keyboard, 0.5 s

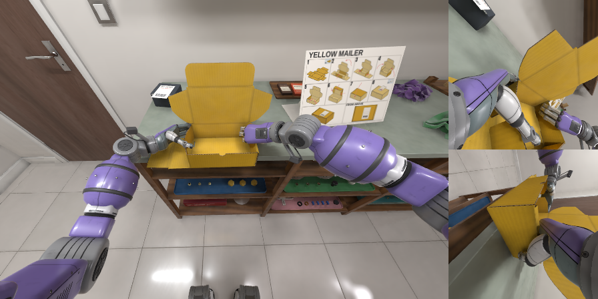R 110 419 417, 5 69 72, -100 5 2, 4, tips 15 43 122, 22 61 124, 3 62 124, -13 63 121. L -107 388 395, 99 5 -9, -7 -18 -98, 96, tips 15 19 120, 21 -112 121, 4 -112 122, -12 -113 119. Base. Head 0 50. Camera 1317, 0 77 64, 100 0 0

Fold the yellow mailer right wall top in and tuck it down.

R> f13 w1 i2 x4 thumb -1 -7 3 index 0 5 3 middle 0 3 2 ring 0 -2 0
